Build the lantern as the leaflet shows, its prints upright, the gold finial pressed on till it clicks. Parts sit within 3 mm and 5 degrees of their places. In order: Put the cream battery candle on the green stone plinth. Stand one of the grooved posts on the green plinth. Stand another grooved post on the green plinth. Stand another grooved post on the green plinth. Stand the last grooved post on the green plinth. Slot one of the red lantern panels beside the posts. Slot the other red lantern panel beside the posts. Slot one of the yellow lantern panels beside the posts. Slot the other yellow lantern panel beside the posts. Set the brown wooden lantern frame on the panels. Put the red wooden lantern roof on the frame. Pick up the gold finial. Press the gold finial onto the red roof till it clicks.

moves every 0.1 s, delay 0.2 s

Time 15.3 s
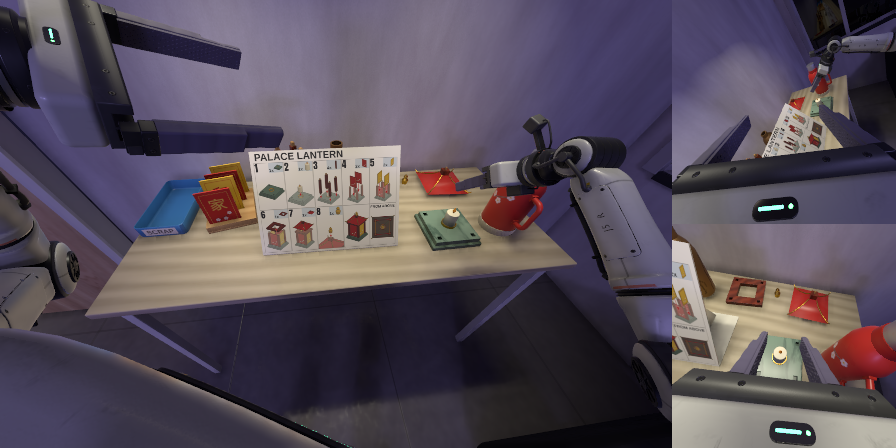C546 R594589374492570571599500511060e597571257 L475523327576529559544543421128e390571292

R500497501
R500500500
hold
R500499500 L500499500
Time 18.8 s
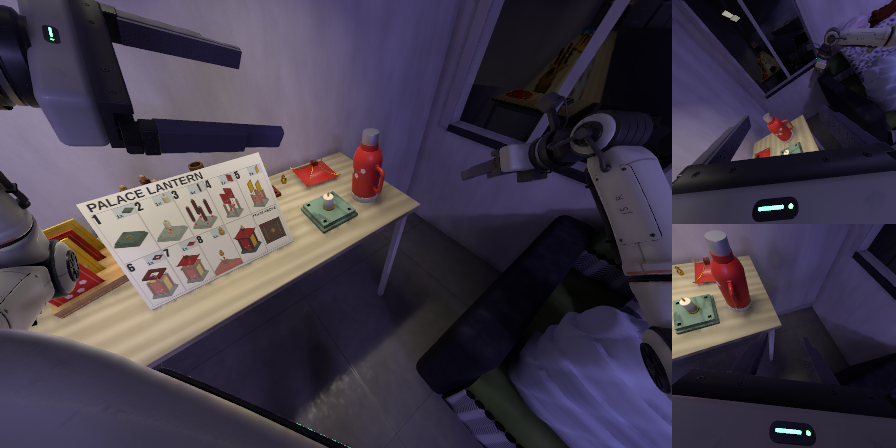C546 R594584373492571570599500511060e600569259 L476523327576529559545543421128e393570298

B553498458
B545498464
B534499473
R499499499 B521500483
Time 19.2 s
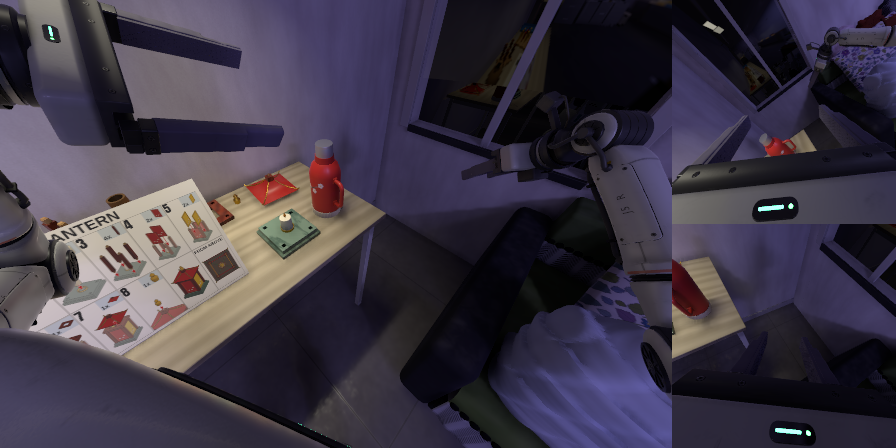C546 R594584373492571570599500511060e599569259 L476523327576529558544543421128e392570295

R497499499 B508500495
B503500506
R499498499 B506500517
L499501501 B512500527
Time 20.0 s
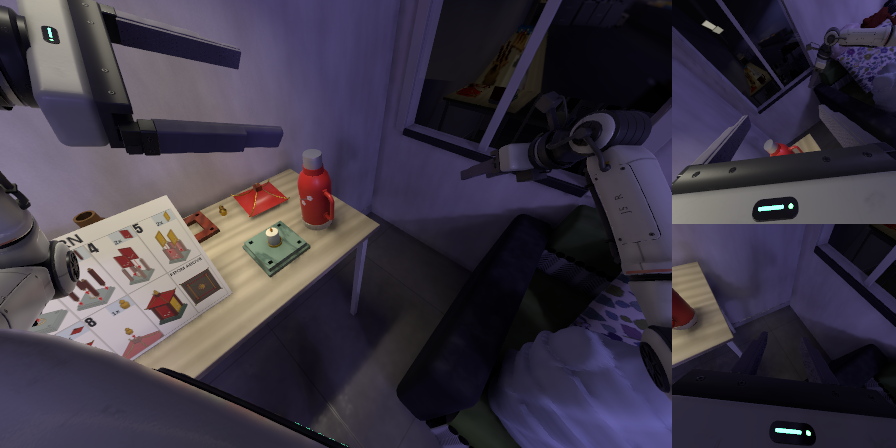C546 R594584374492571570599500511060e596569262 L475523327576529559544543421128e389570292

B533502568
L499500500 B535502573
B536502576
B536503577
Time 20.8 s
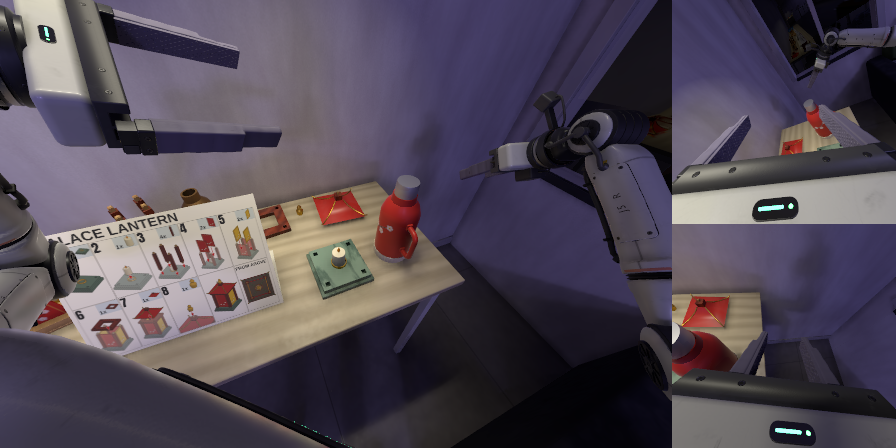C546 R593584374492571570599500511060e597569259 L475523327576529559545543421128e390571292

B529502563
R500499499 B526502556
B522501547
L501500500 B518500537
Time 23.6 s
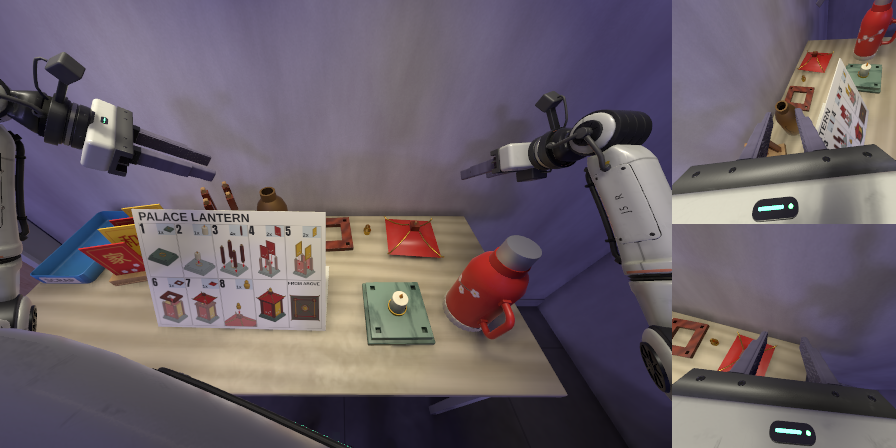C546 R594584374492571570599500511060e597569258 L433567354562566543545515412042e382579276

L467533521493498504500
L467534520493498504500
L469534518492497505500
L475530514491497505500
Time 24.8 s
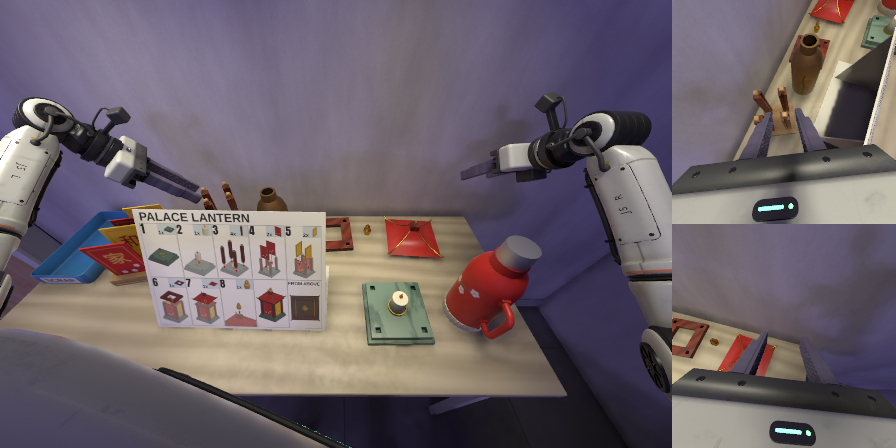C546 R594584374492571570599500511060e597569258 L408595369551581529548501412042e379568280

L509534505500500500500
L507527503
L504519503
L502510502
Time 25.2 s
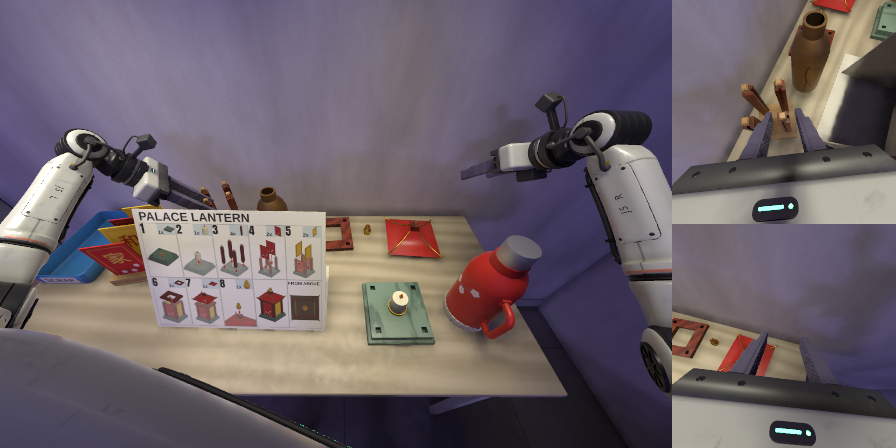C546 R594584374492571570599500511060e597569258 L413611371551581528548500412042e383575280

hold
hold
L500499500500500500460
L500499500500500500460
L500500500500500500460
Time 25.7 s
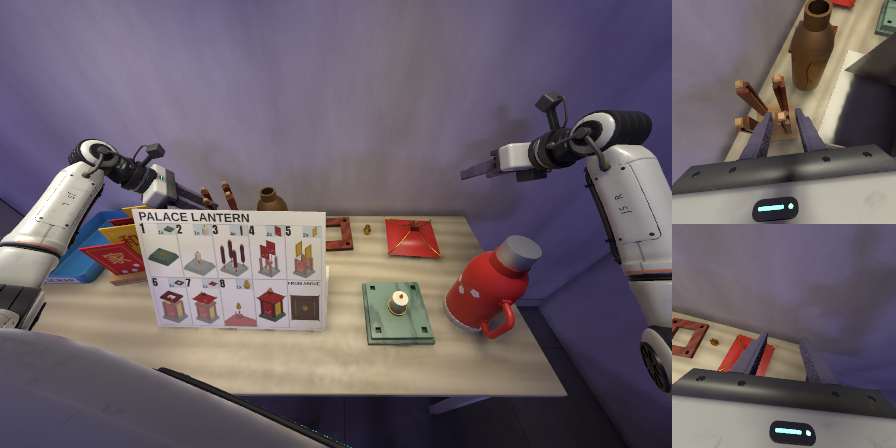C546 R594584374492571570599500511060e597569258 L413613371551581528548500412042e383576280

L500500500
L500500500500500500466
hold
hold
hold
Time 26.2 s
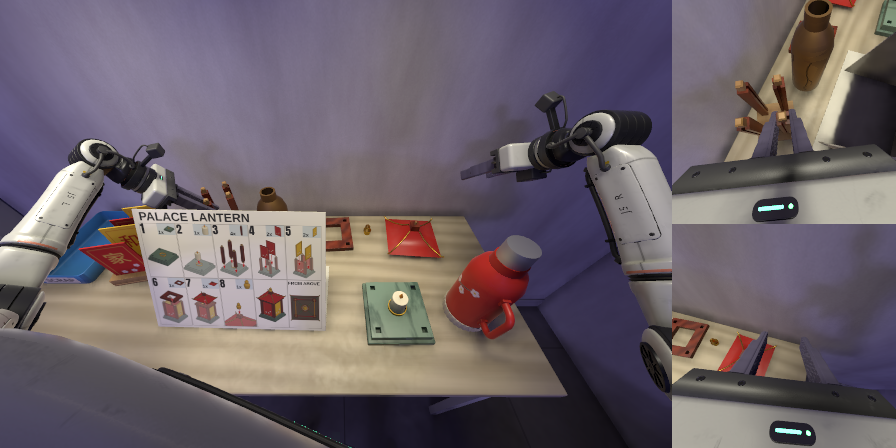C546 R594584374492571570599500511060e597569258 L413613371551581528548500412019e383576280

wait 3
L500487500
L500472500
L500459500500501500500e497485510
L500452499500503500500e499482514
L501447499500504500500
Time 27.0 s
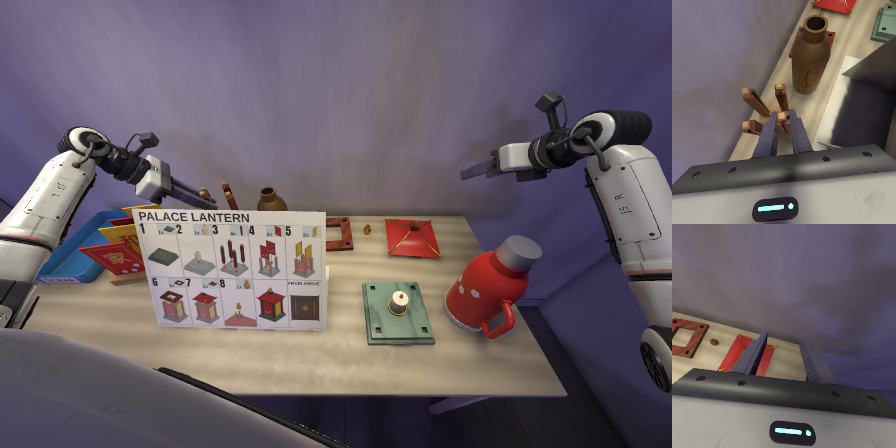C546 R594584374492571570599500511060e597569258 L413605371551581528548500412019e382574280

L502446499500504500500
L505446499500503500500e498469515
L510447499500504499500e497466511
L516452498500504499500e500469512
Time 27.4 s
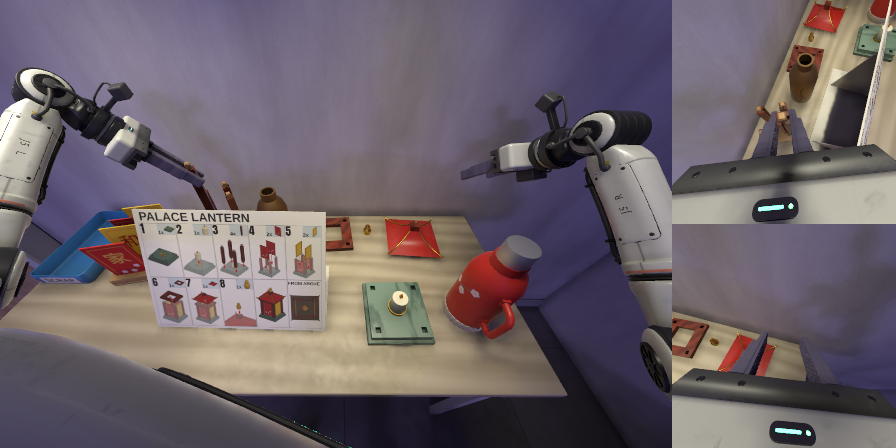C546 R594584374492571570599500511060e597569258 L414582371552582525543500410019e382564287

L523458497500504499500e505478513
L532466497501504500500e507485512
L539475496501504500500e507487511
L546485495500504499500e509494511
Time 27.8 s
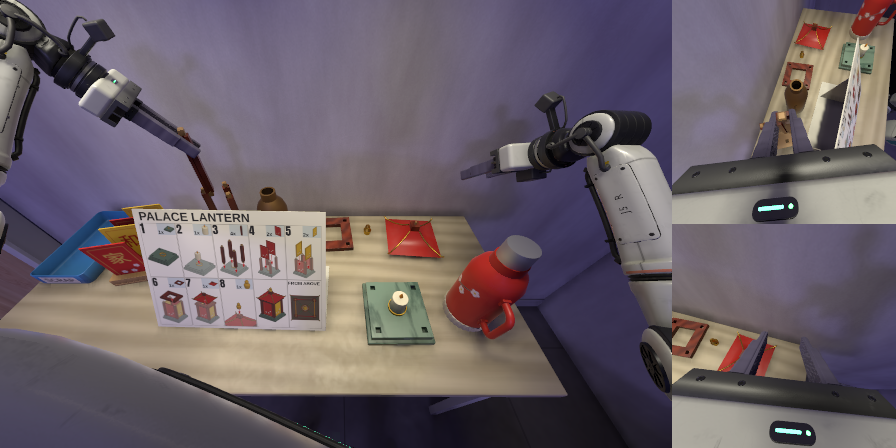C546 R594584374492571570599500511060e597569258 L422562370554582522538500407019e382551293

L551493495500504499500
L554499494500504499500
L554502493500504499500
L554504491500504499500
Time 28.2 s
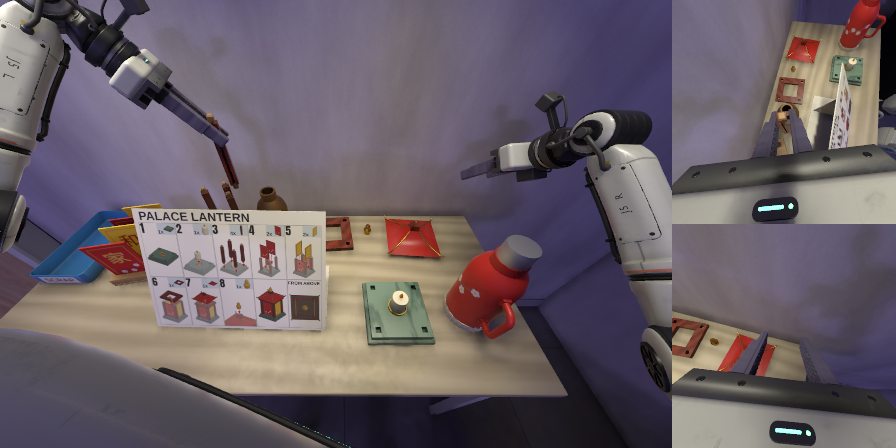C546 R594584374492571570599500511060e597569258 L446557367555582518532500405019e389549300

L553505490500504500500
L553505490500504500500
L553505488500504499500
L553505486500503499500
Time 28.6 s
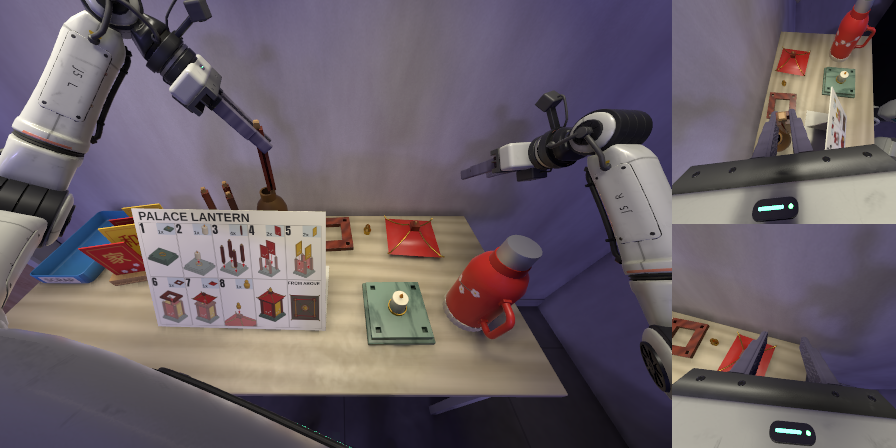C546 R594584374492571570599500511060e597569258 L467558363556582515527500404019e395551304

L552505485500503500500
L551505484500504500500
L551505483500504499500
L550505481500503499500
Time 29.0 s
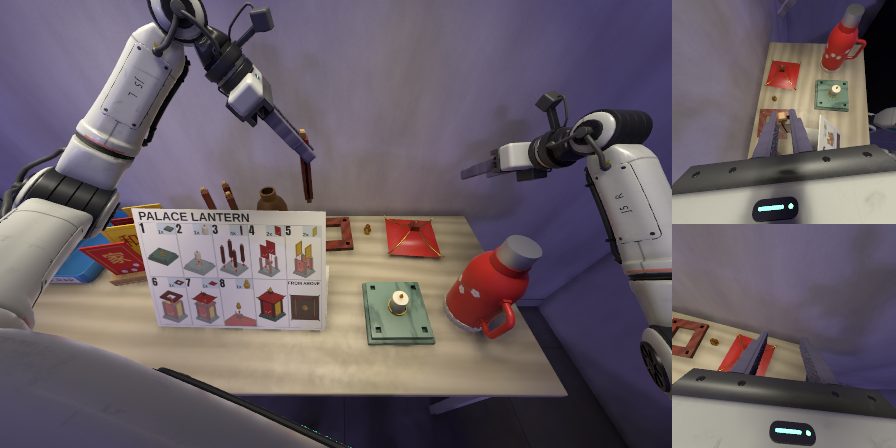C546 R594584374492571570599500511060e597569258 L490561356556582512522500402019e406553310

L550505479500503499500
L550505478500504500500e534504509
L549505477500504500500e535506507
L548506476500503499500
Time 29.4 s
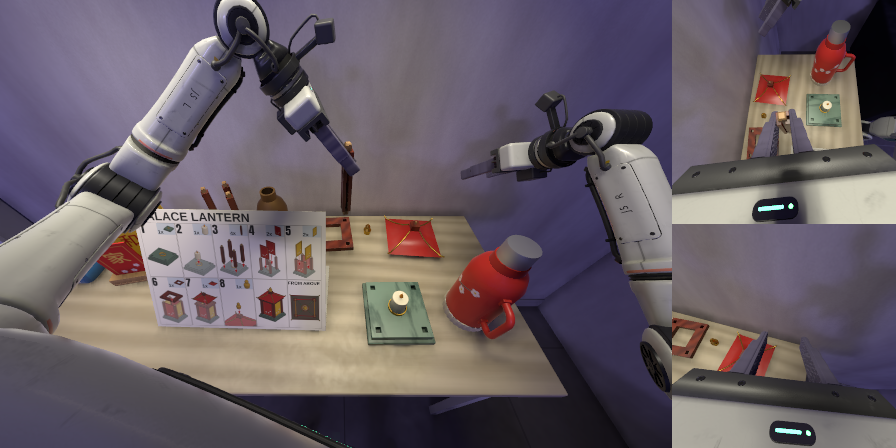C546 R594584374492571570599500511060e597569258 L512563347557581509516500401019e418555315

L548507475500503499500
L546510475500504500500
L544516475500504500500
L540524477500504499500
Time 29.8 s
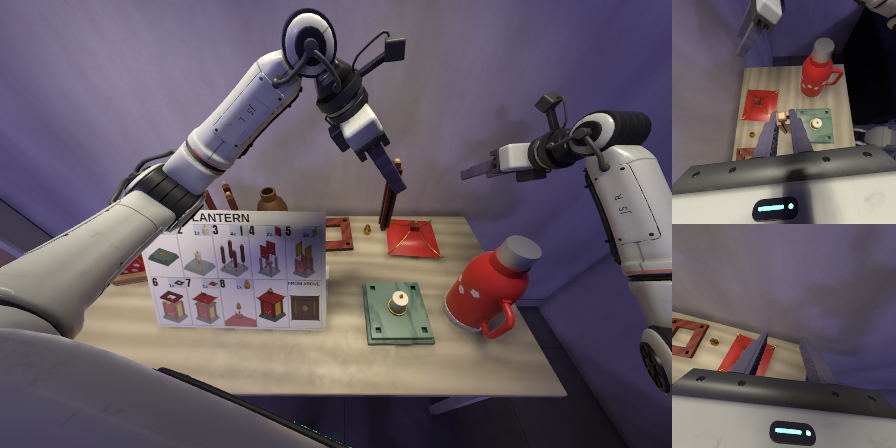C546 R594584374492571570599500511060e597569258 L534566336558581506511500401019e434556317

L535532480500505499500
L528540485500505499500
L521546488500504500500
L514550492500503500500
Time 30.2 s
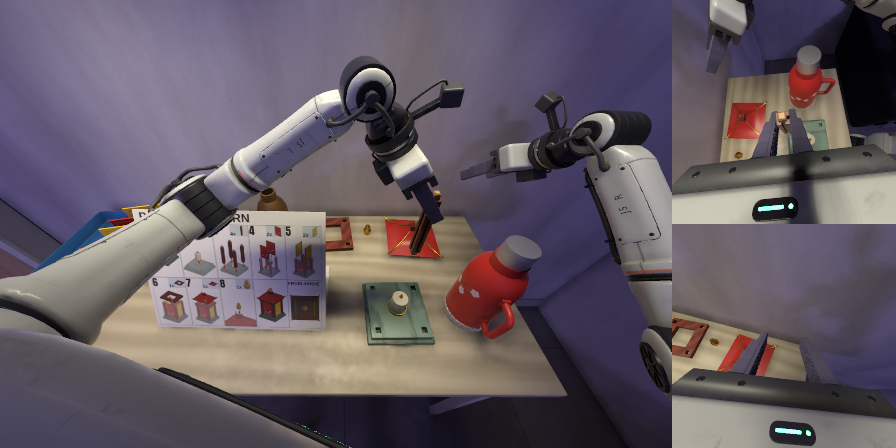C546 R594584374492571570599500511060e597569258 L550579326558581502504500400019e446561316

L508551495500502499500
L503544497500502499500
L501533499
L500518500
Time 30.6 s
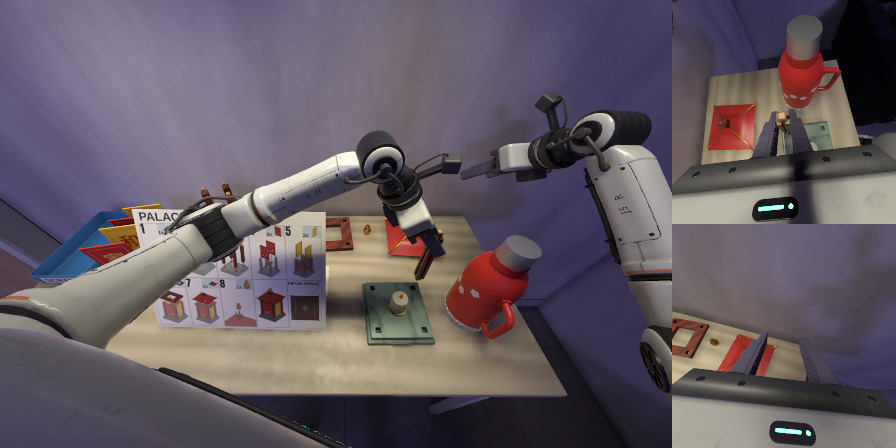C546 R594584374492571570599500511060e597569258 L556600323559581499500500400019e447571312

hold
hold
hold
hold
L500500500
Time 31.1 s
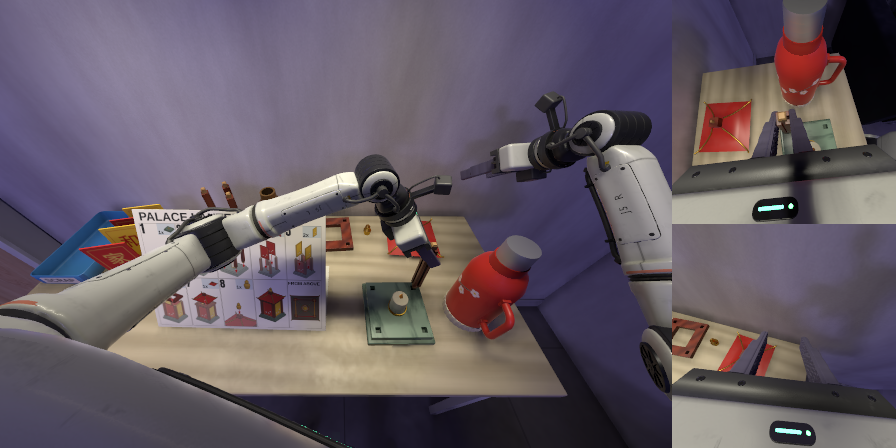C546 R594584374492571570599500511060e597569258 L556607322559581499499500400019e446575310

L500502501
L500505501501500501500
L500506500
L500505500500500500500
L500505500
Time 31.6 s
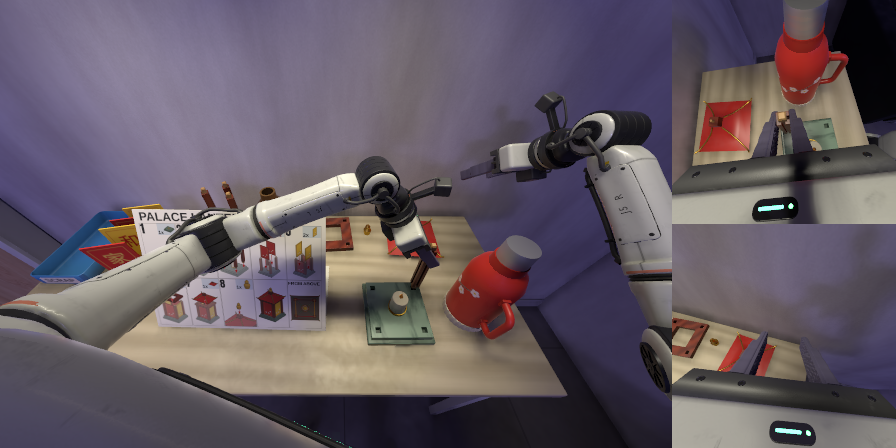C546 R594584374492571570599500511060e597569258 L556609323558582500499501400019e446575310

L500505500
L500505500e501506497
L500505500
L500505500
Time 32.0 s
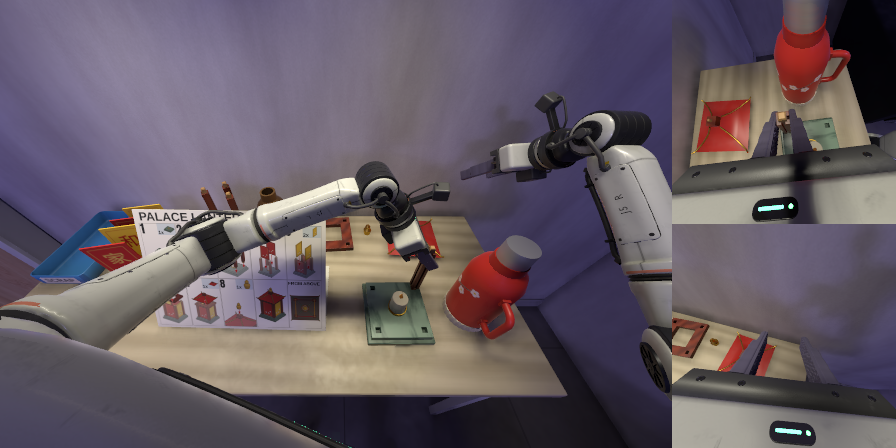C546 R594584374492571570599500511060e597569258 L556611323558581500499500400019e446576309

L500505500
hold
hold
L500501500
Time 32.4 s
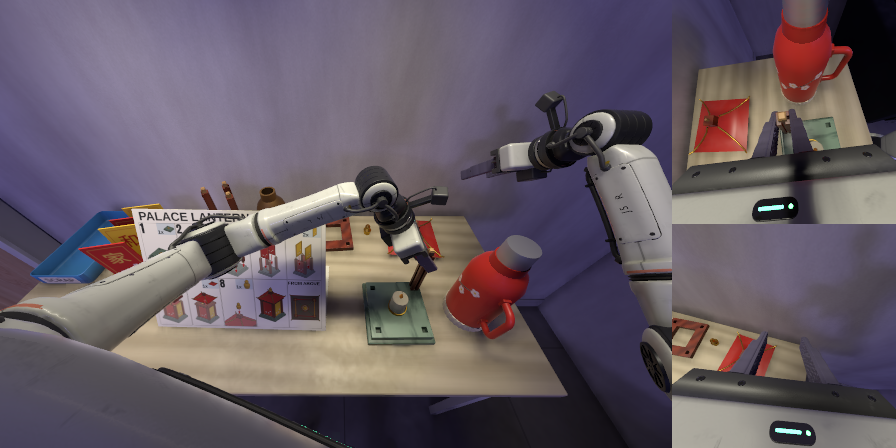C546 R594584374492571570599500511060e597569258 L556613323558581500499500400019e446578308

hold
L500501500500500500519
hold
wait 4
L499497500
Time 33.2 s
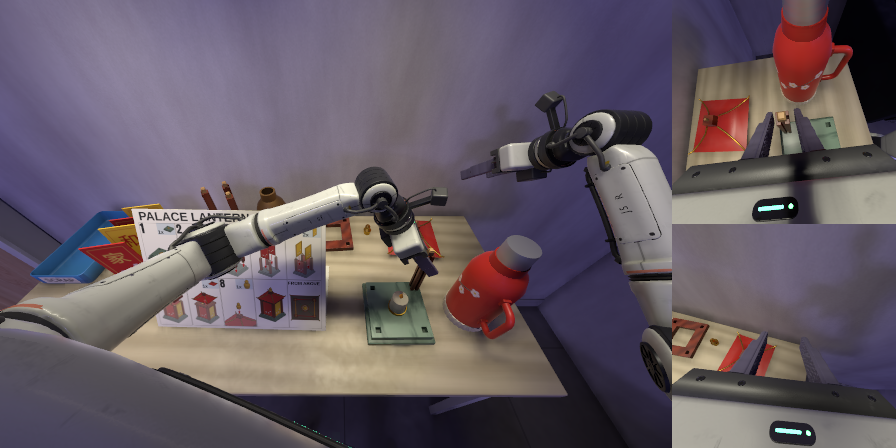C546 R594584374492571570599500511060e597569258 L556613323558581500499500400038e446578308

L496483500
L492467500500500500504
L489455500
L488450500500499500500
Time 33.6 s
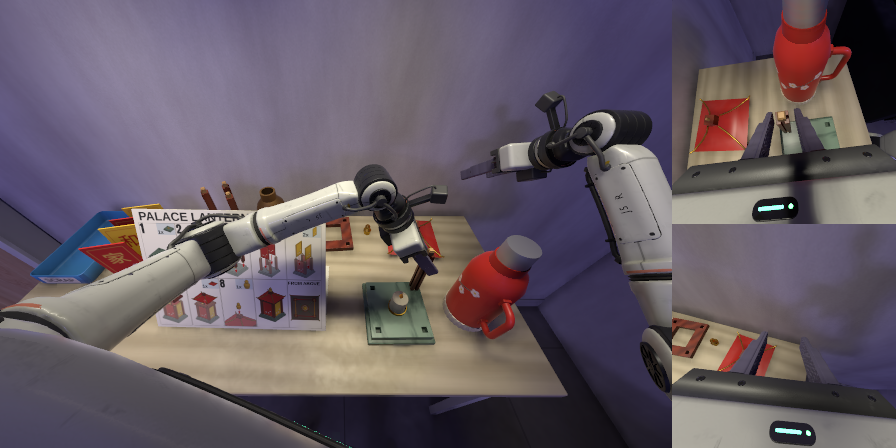C546 R594584374492571570599500511060e597569258 L555610323558581500499500400038e445577309

L487450502500497500500
L486453505500496501500
L480460508500495501500
L473469511499495500500
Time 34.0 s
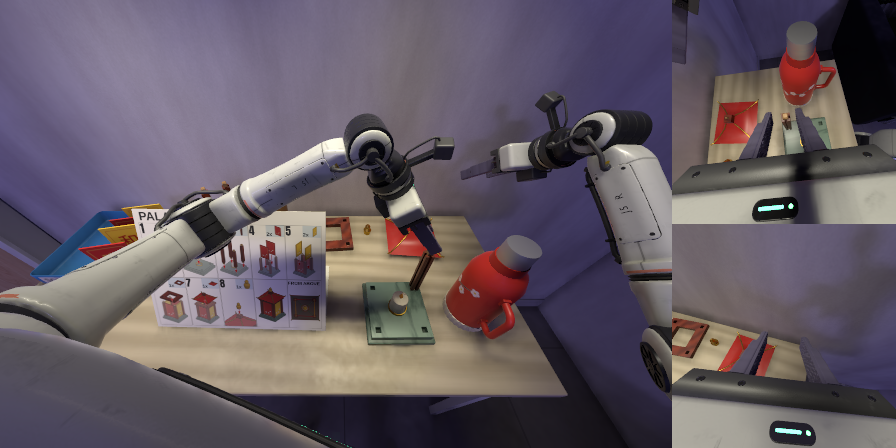C546 R594584374492571570599500511060e597569258 L550589323558581501501501400042e444568314

L463477515499495500500
L455483518500495500500
L450491520500495500500
L448497520500495500500e461504491
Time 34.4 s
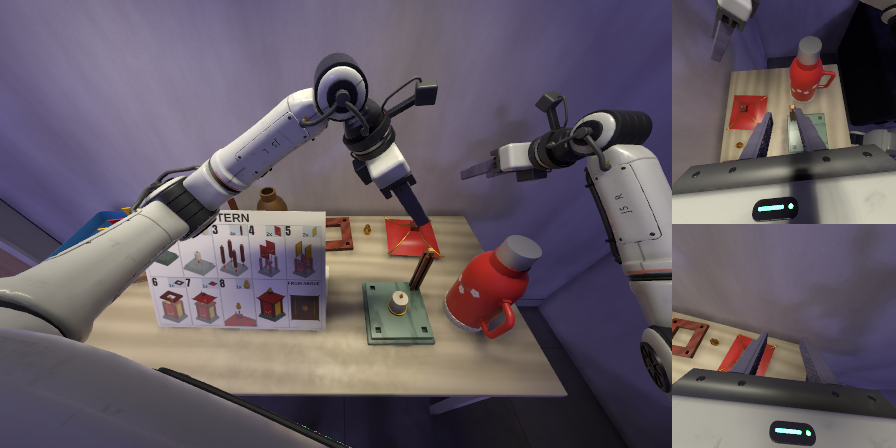C546 R594584374492571570599500511060e597569258 L538574328558581505509500400042e437561316

L448500520500495501500e461503489
L449502520500495501500e461501487
L449503520499496501500
L448503520499496500500
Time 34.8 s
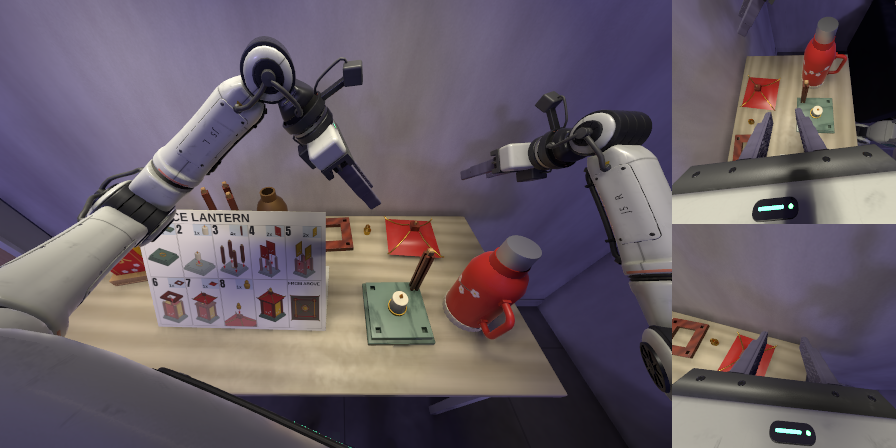C546 R594584374492571570599500511060e597569258 L516572338557581510517501401042e419561313

L448503521500495500500
L448503521500495501500
L448503520500495501500
L448503520500495501500
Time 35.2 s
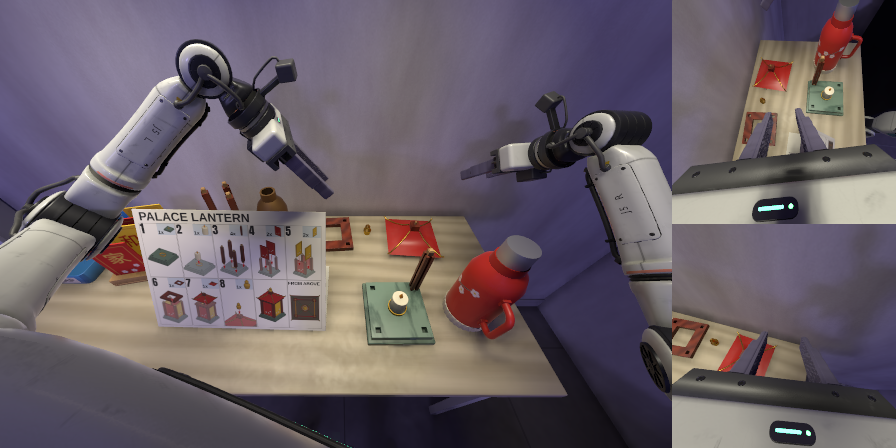C546 R594584374492571570599500511060e597569258 L493573347557581514524500403042e401561306

L448502520500495500500
L449502520500496500500
L449503521500496501500
L448504521500495501500
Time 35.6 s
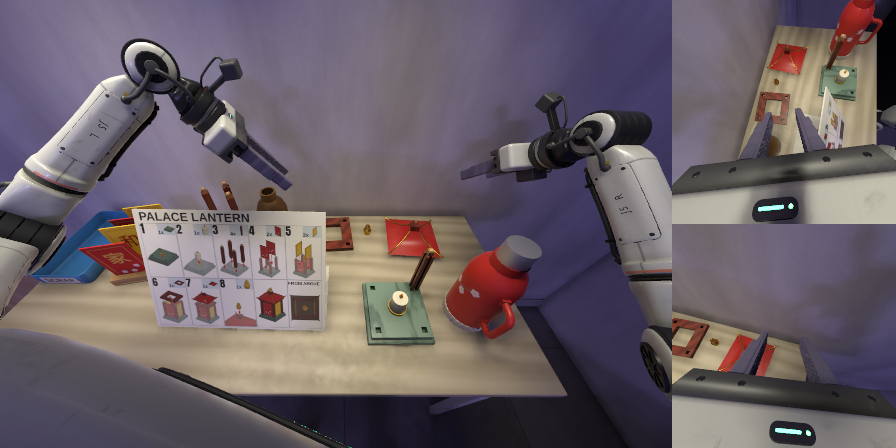C546 R594584374492571570599500511060e597569258 L470574356555581518531500405042e389558297

L448505520500495501500
L448507520500495501500
L450512519500495500500
L453518518500495500500
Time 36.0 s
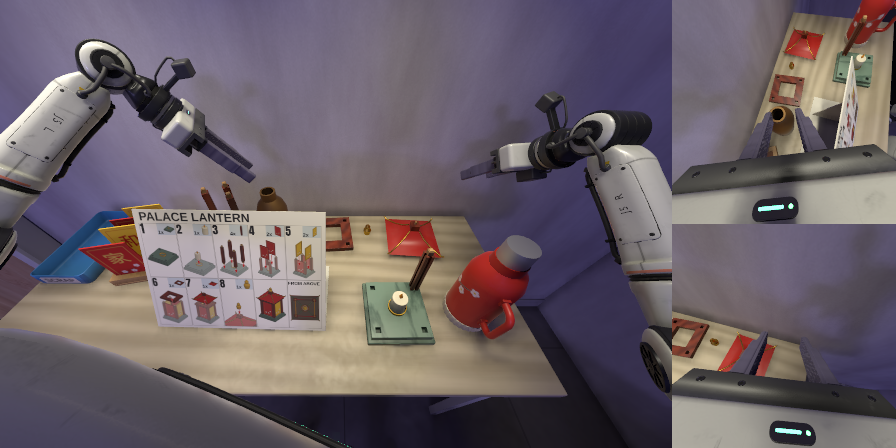C546 R594584374492571570599500511060e597569258 L447576366554582521537500407042e381554291

L462523515500494501500
L472527512500494501500
L481530508
L489528504500498501500
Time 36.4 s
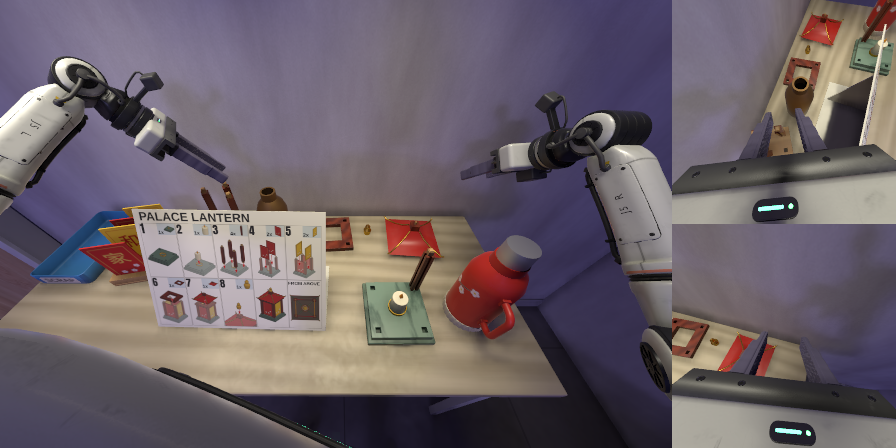C546 R594584374492571570599500511060e597569258 L427583374552582525544499410042e378553287

L496517502
L499506501
hold
hold
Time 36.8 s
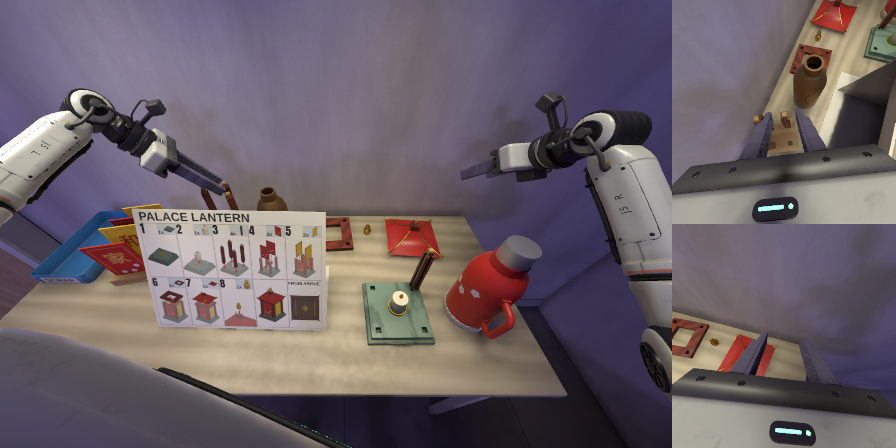C546 R594584374492571570599500511060e597569258 L422594376550582527547500412042e377555285

L503510501500499500500
L506521502
L508528503
L507529505
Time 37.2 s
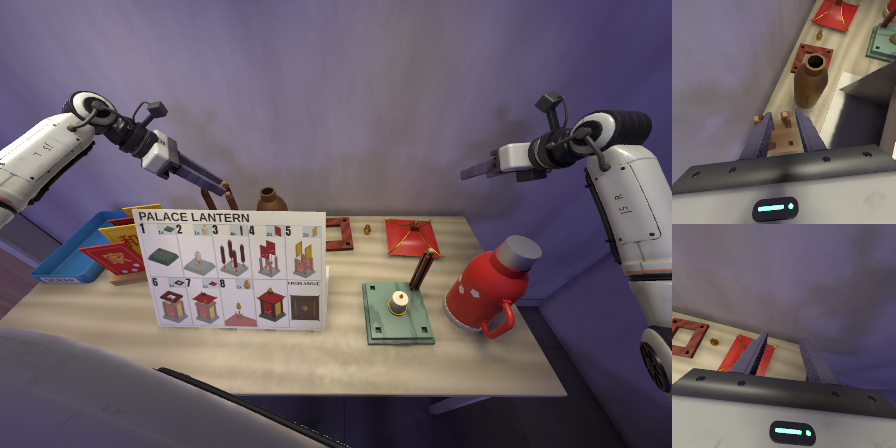C546 R594584374492571570599500511060e597569258 L422596376550582527548500412042e377555285

L506526504
L506521503
L504516502
L503512502
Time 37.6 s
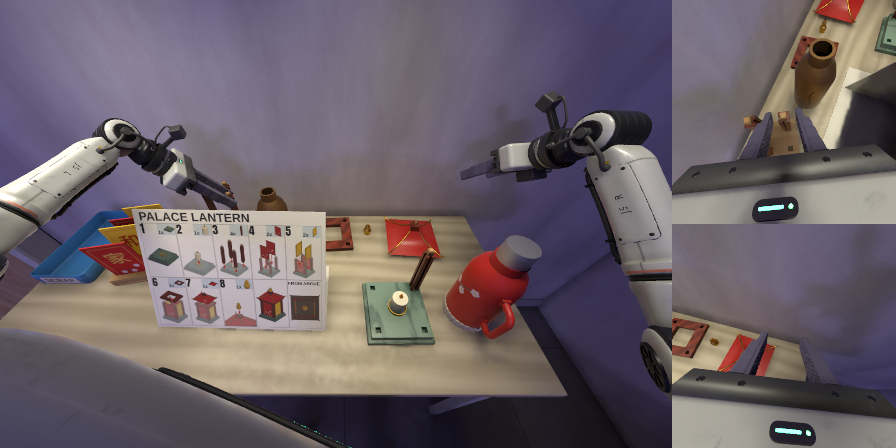C546 R594584374492571570599500511060e597569258 L425608378550582527548500412042e379560286

L501507501
hold
hold
L500499500500500500460
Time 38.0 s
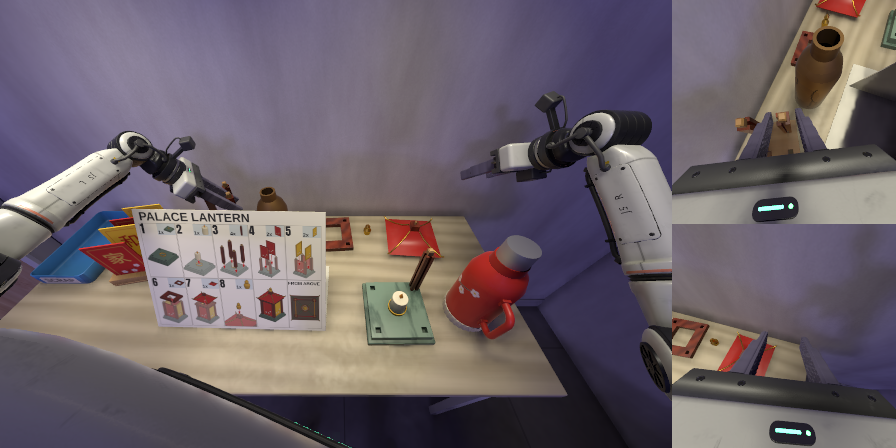C546 R594584374492571570599500511060e597569258 L426614379550582527548500412042e380562286

L500500500500500500460
L500500500500500500460
hold
hold
L500500500500500500479
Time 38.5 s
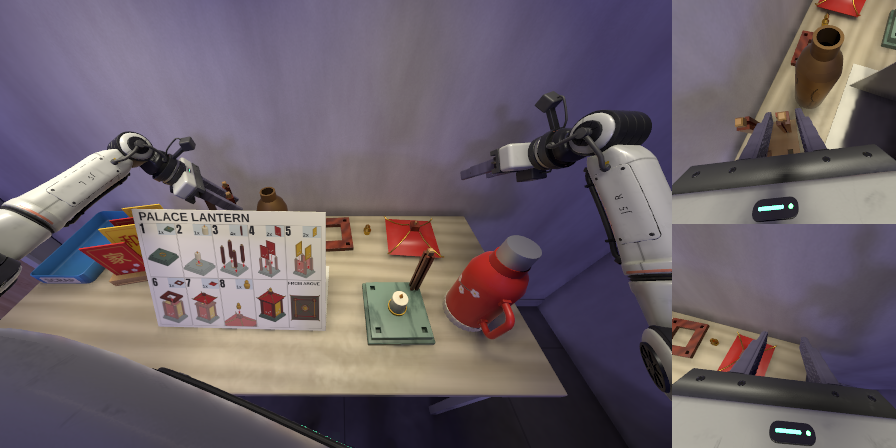C546 R594584374492571570599500511060e597569258 L426613379550582527548500412032e380562286

hold
hold
L500487500
L500473500
L500460500500501500500
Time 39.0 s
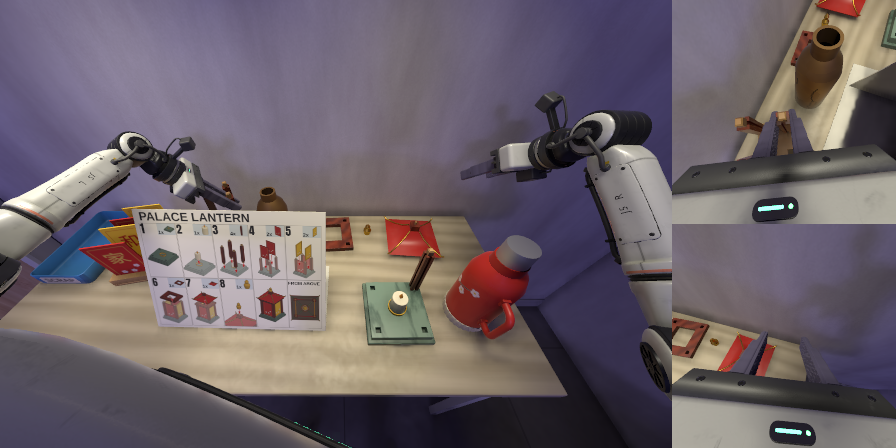C546 R594584374492571570599500511060e597569258 L427613378550582527548500412019e380562286

L501453499500503500500
L501449499500503500500
L502447499500503500500
L505447499500504500500
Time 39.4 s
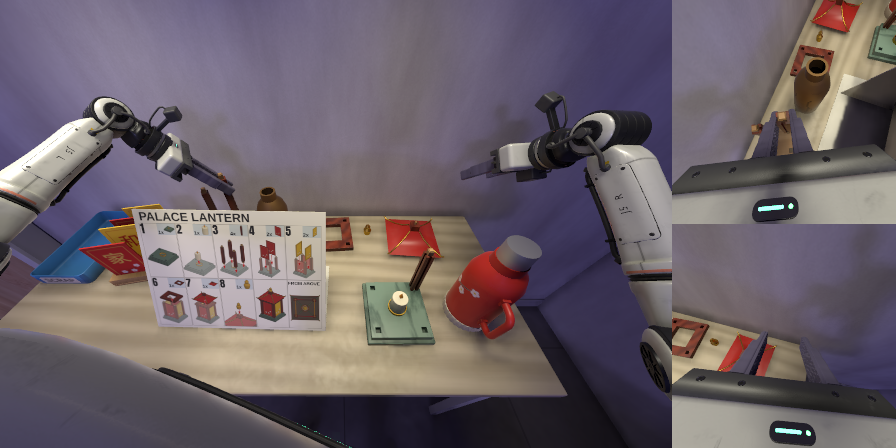C546 R594584374492571570599500511060e597569258 L427595378550582526546500411019e380557288

L509449499500504500500
L516453498500504500500
L523459496500504500500
L531467495500504500500
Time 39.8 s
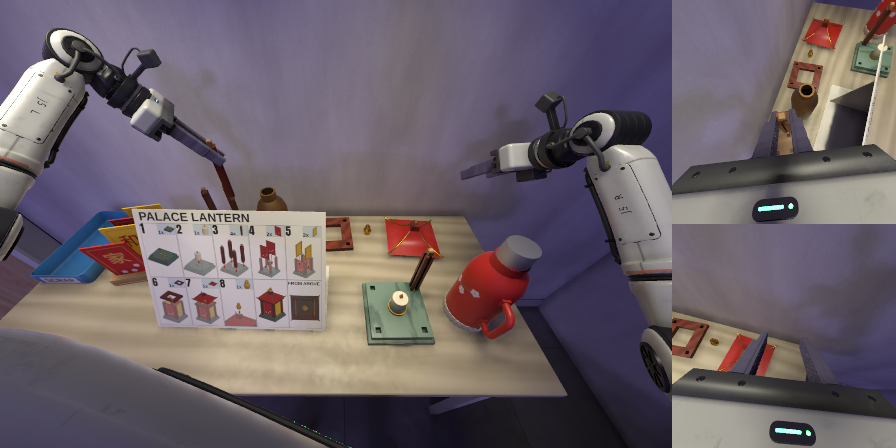C546 R594584374492571570599500511060e597569258 L429572378552582524541500409019e384552295

L538474494500504500500
L545483494500504499500
L550490493500504499500
L552497492500504500500e521506514
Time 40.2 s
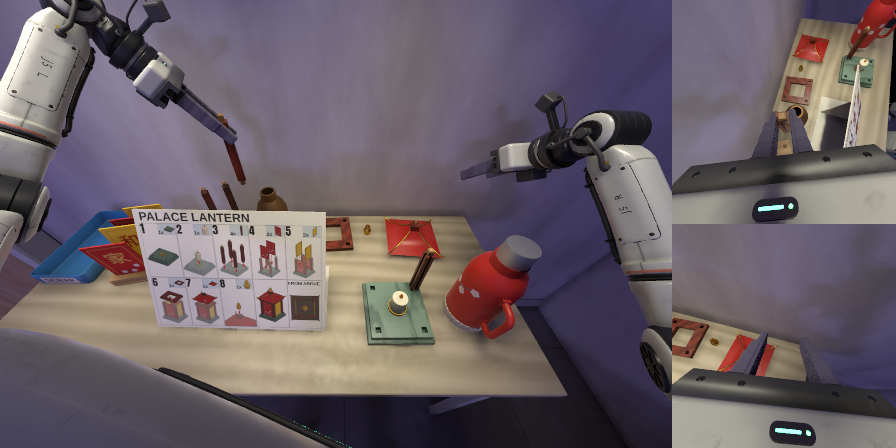C546 R594584374492571570599500511060e597569258 L444558375553582520536500407019e392547302

L552501490500503500500
L552504489500503499500
L552504487500504499500
L551505485500504499500
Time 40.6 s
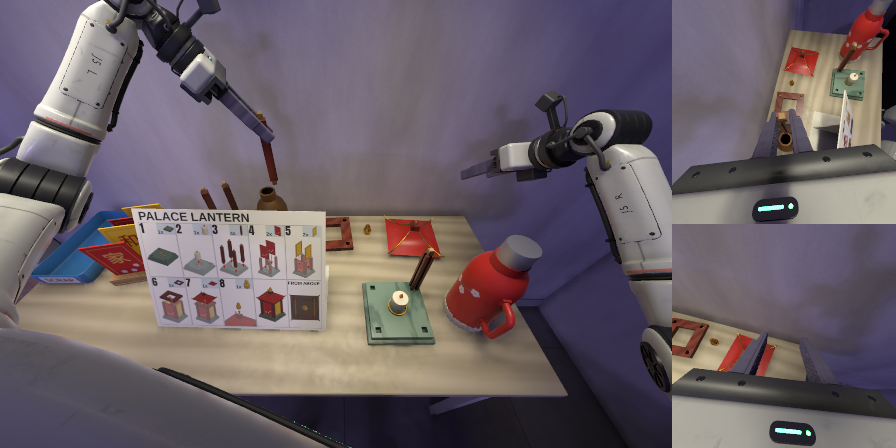C546 R594584374492571570599500511060e597569258 L467557371554583518531500405019e400549308

L550505482500503500500
L549505480500503500500
L548504477500504499500
L547505474500504499500
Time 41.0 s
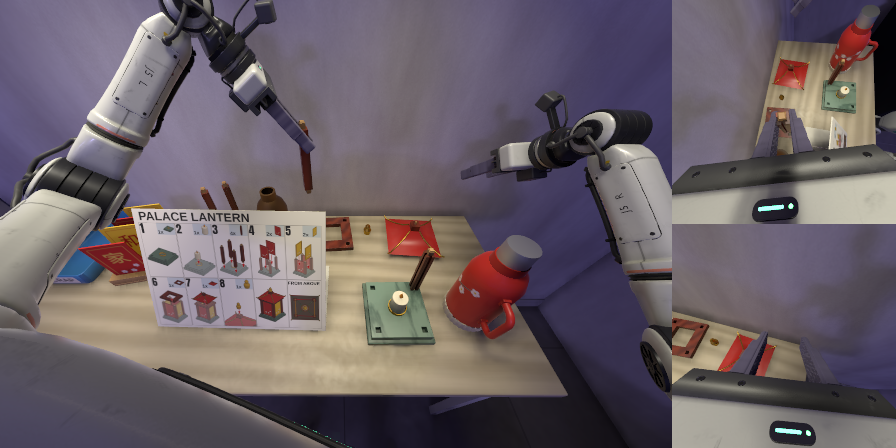C546 R594584374492571570599500511060e597569258 L489559363554583515526500403019e409551312

L545505472500504500500e524508506
L543505470500504500500
L542505468500503499500
L540505465499503499500
